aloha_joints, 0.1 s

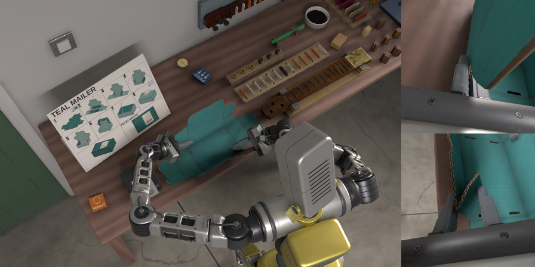R joints 34 24 -45 113 -114 64 -60, 400 56 37, 13 82 -56, 85 20 49, 28. L joints 79 65 -99 83 -21 53 -96, 494 231 44, 20 -88 -44, -97 -23 1, 2. Torso joints 333. Base. Camera -226 448 1638, 42 -15 -90, -33 -94 1
[1.372, 1.133, -1.730, 1.453, -0.365, 0.929, -1.672, 0.02, 0.585, 0.413, -0.787, 1.964, -1.985, 1.121, -1.052, 0.26, 0.333, 0.000, 0.000, 0.000]

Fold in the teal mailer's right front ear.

[1.371, 1.135, -1.730, 1.459, -0.366, 0.919, -1.672, 0.00, 0.580, 0.411, -0.793, 1.972, -1.995, 1.118, -1.045, 0.26, 0.333, 0.000, 0.000, 0.000]
